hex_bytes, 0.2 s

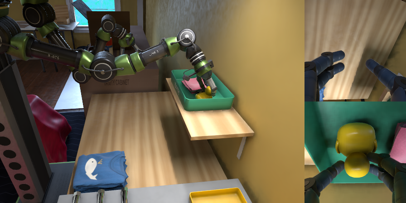R 257 412 789, 43 89 13, -29 0 96, 37, tips 0 -26 145, 12 27 146, -12 28 146. L -110 418 1156, 20 98 3, 93 -20 29, 36, tips 0 27 146, 12 -26 147, -12 -26 147. Base. Camera 776, 1 51 86, 100 -2 0

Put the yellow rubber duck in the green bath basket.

800800800800800800AE38007F1801800822804800811802800800800800800800B73800800800800800800800800800800800800
